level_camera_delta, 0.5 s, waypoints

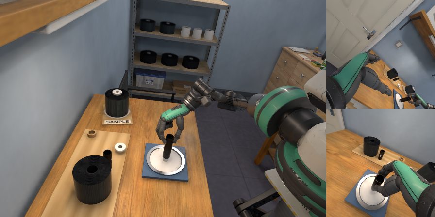R 87 520 570, 0 93 -36, -100 -3 -8, 21, tips 16 26 124, 24 63 125, 5 62 125, -10 43 56, -22 42 51. L 245 371 28, -48 11 87, 87 -10 49, 96, tips 15 12 123, 21 -106 124, 4 -106 125, -13 -107 122, -28 -104 102. Base. Camera 639, 7 56 83, 99 -12 0

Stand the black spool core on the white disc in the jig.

R500514500500500500484t501523492i498488496m500489495r500500500l501499501 L500500500 B500500500
